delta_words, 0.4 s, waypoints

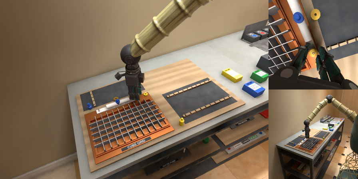R -46 577 588, 0 100 0, 26 0 97, 30. Base. Camera 1490, -6 68 73, 100 9 0

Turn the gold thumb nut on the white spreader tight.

R right 1 ccw 47 B500500500
